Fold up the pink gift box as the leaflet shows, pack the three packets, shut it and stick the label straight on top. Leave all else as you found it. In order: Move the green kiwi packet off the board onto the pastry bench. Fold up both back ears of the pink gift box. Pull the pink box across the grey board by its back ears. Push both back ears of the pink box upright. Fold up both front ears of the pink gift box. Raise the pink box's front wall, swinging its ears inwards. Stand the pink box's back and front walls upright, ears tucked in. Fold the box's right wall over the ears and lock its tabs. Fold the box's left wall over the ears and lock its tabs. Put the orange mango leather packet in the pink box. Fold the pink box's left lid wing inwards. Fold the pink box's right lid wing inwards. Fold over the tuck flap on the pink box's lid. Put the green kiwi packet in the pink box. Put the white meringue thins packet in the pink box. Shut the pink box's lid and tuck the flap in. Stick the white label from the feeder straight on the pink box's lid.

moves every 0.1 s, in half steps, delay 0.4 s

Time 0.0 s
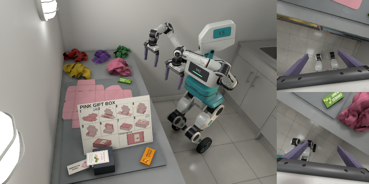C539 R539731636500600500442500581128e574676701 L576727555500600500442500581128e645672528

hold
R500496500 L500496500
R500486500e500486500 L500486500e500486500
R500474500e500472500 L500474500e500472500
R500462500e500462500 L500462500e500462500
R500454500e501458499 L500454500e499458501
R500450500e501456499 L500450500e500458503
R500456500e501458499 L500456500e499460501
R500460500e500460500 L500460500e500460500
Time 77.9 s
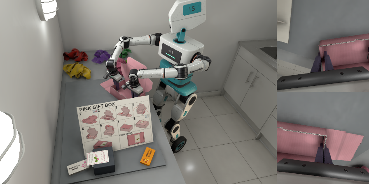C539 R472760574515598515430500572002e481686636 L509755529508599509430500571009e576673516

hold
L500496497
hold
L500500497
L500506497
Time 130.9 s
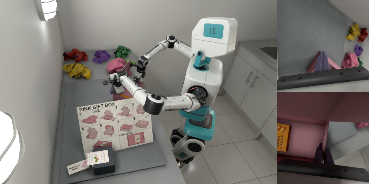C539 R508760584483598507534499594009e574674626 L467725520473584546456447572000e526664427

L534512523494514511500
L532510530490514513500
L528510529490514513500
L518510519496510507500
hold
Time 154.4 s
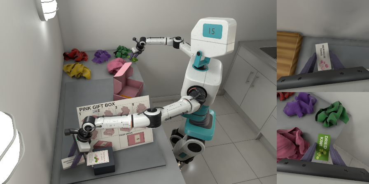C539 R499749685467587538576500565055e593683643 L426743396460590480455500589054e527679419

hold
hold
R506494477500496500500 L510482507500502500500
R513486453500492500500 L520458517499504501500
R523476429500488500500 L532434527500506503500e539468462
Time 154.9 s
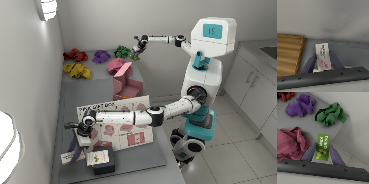C539 R502746684468587538576500565055e598680645 L427734397460589480455500589054e529675418

R528472411500486500500 L542420537500508503500e543468461
R529472401500484500500 L548418549500510500500e543476466
R529472401500482500500 L549424558500510500500e536482473
R529476401499482499500 L547428565500510500500
R529484398499484499500 L549432570500512500500
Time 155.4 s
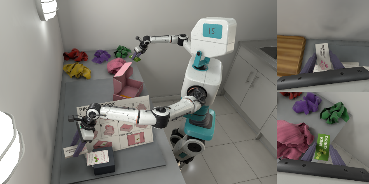C539 R505742672465587535572500570055e603678647 L432723401458589481458500591054e534671412

R526490396499484499500 L550436571499512501500
R528494394499482499500e500486497 L550436574500510500500
R528496394499482499500 L550436574500510500500
R528496394499484499500 L550436574500512500500
R526496396499484499500 L549444578500512500500e506472509
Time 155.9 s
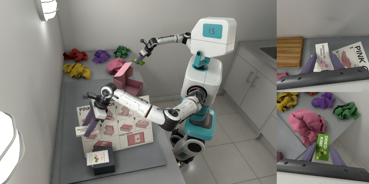C539 R513736644459586530560500580055e611675650 L445703418454588484468500595054e543666405

R526496396500482500500 L549452584500512500500e504466513
R526496396500482500500 L552468590501516499500
R522496394499484499500 L550480597501520499500
R511498394499486499500e442476467 L549492598500522497500
R492498395499490499500 L547500599501522496500
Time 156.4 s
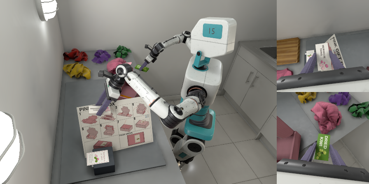C539 R520734615456587523546500589055e609672649 L459686439452587488477500597054e546661405

R475498398 L547502599501522496500e491474523
R464500401 L547502599500522497500e493470527
R456502406 L549500601501522499500e488470531
R444500415 L549502601503522497500e486474534
R423498444 L547512599501522496500e484474538
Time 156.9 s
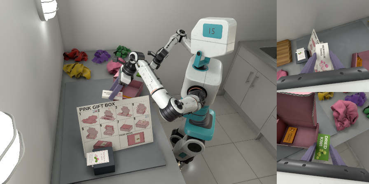C539 R523733586453587518535500594055e594667641 L473682465452587498496501600054e545655409

R411506475 L544524597501520496500e481478541
R429542497 L542540594500518494500e478484541
R458578502 L539554588499518493500e476490544
R483600503 L535564581499518493500e473496544
R499600501 L533566574500516494500e473500544
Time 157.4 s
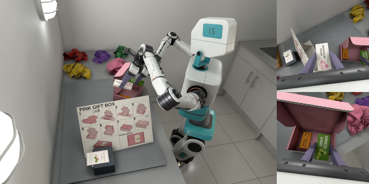C539 R506733565454587518535500594055e573665621 L486684492454588507516501599054e542647418

R501572501 L528554560500512494500e478500538
R501538501499498501513 L519538543501508496500
R501514501500500500500 L511520523
L504506507500502500500
L500500500500502500500
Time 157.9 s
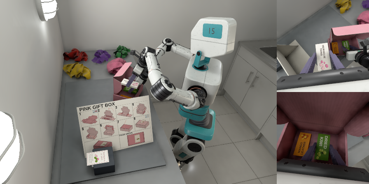C539 R499756565454587517535500594055e567676616 L496700515460591512531501595054e535644431

hold
hold
R503494500
R513462496
R524426493
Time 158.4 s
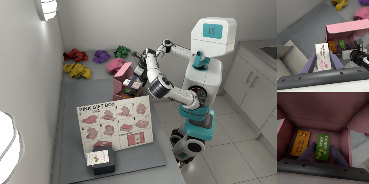C539 R499759565454587517535500594068e566679616 L498704519462591514534500594054e533644435

R534408495
R538410502500500500500e525446517
R542422520496500499500e539452534
R546432539492500497500
R549446556486500494500
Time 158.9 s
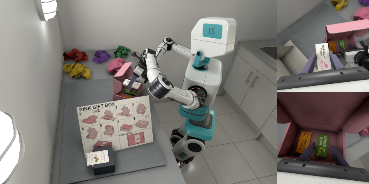C539 R502748564453587517535500594068e568675617 L498704519462591514534500594054e533644435

R549460567483498491497
R549464573483498491500
R549466570483500494500
R539472557486500494500
R528480540490500496497e554500526
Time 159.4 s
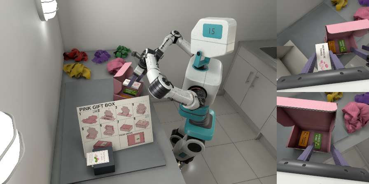C539 R515729573455589510534507594068e581665630 L498704519462591514534500594054e533644435

R514490520e527494510 L499500499
R503498506499500499497e506502503
Re496504499
R499502501501500499497
hold
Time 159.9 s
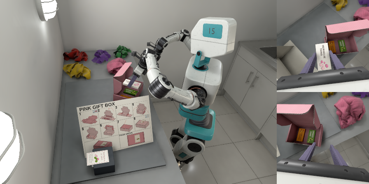C539 R525721588459591497534518592062e602668645 L498704519462591514534500594054e533644435

R500500500500500500497
hold
R500500500500500500497 L500502503
L504514513
L507528527499500499500
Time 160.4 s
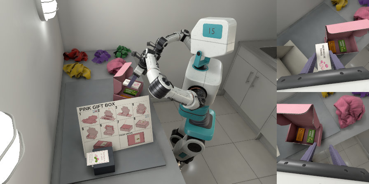C539 R525721589460592497534517592053e603668645 L498704519462591514534500594054e533644435

L511546543
R500500500 L514558554500500497500
L515562558500500497500e478504563
L512562558500500497500e480506568
L497564557500500497500e478516563
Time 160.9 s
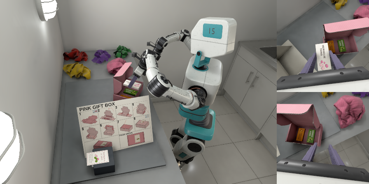C539 R525721589460592497534517592050e603668645 L499708523462592513534500594054e531644438

L476562549
L456558541
L445556532
L455564522500500500500
L470576512e484536524
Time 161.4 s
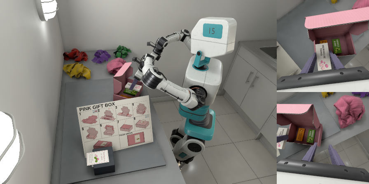C539 R525721589460592497534517592050e603668645 L501726538465593512534500594054e525646455

L486584506e486534520
L496580501e486536514
L500560500e490528510
L501536499500500500514
L500514500
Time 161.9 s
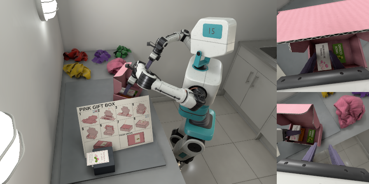C539 R525721589460592497534517592050e603668645 L490744545465593512534501594054e519657465

hold
hold
L503492497
L516460493
R499498496503496500500 L528426489501500501497
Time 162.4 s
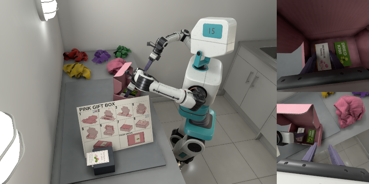C539 R525721589460592497534517592050e603668645 L490756545465593512534500594063e517663468

R489490469511474497500 L535412485e520448469
R477480439520450495500 L538418479501496496500e523452469
R472476426526440492500 L537446469506474483496e514472466
R472476426526438492500 L536474462512452472500e506494460
R471476428524436493500 L529492458514442466497e500508455
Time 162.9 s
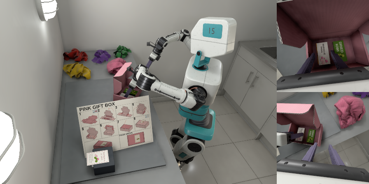C539 R525721588460592498530516594050e603668645 L494745544464593513534500594068e519659465

R471476430524436493500 L522500456516442465500e500516446
R472466440526438495500 L510502456517442463497e501520441
R475456455526438495500 L499504456516442465500
R478442474527436493500 L488506459516442465497
R479432493527436493500 L481506460516442465500
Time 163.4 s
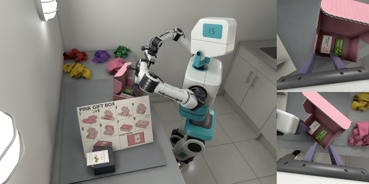C539 R517714568469595498474493596050e584660631 L503734534480597512497487599061e522652454

R477426503524438493500 L476506464516442465497
R470432510523440495500 L476508473514442466500e507526459
R448452518518456496500 L470516493514442466500e502524479
R422476526511474497500 L465520512516444468500
R405500535e474506447 L469522522513454473500
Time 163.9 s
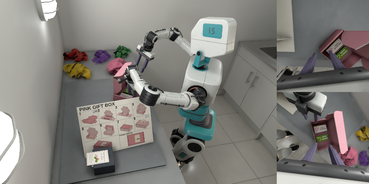C539 R511699560475597505424477560050e574653614 L501736523504597523440483579052e522660438

R401514536 L476516524510466482500
R418514530 L487508515504482490497
R440512522
R467506512501500504500
R489502506
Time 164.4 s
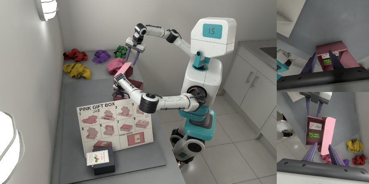C539 R492691566477597509409476534050e568651601 L493740523516590541408499538052e522668433

hold
hold
hold
hold
R501504499 L496504504500500503500
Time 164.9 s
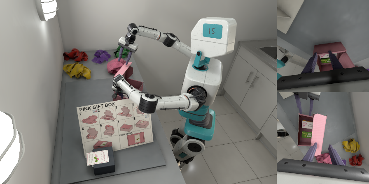C539 R482693570476597509409474533050e564654590 L492741525516589543406501534049e521669433

R504510499500498500500 L490510510
R507514499 L493516507
R506516500 L497520503
R507520496 L500520500
R507526496 L500522497
R507532499 L500524497499502501500
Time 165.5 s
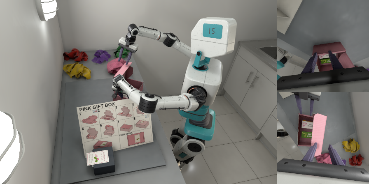C539 R482694570475597509409474533050e564654592 L491742526515589543406500534049e521669434

R506534500 L500524500
R501532501
R497532503e498510510
R493536504e497508506
R490536504
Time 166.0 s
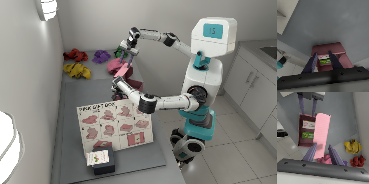C539 R485700569475596509409474533050e564657598 L491743526515588544406499534049e520671435

R501528501
R517522494
R534526489
R544534485501500501500
R551546483501500504500
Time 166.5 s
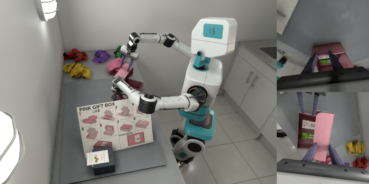C539 R485708569475597509409474533050e564660601 L491743526516588544406500534049e520671435

R551554481501500504500 L500524497
R541558485e510514527
R530560488501500501500e506512517
R520560492501500504497
R513558493503500506500
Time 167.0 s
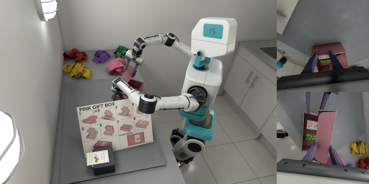C539 R495716566473596510410471533051e567662610 L491743526516588544406500534049e520671435

R506554497501500504496
R500548500501500504500
R497540500
R497532500500500500506
R499522501500500497500
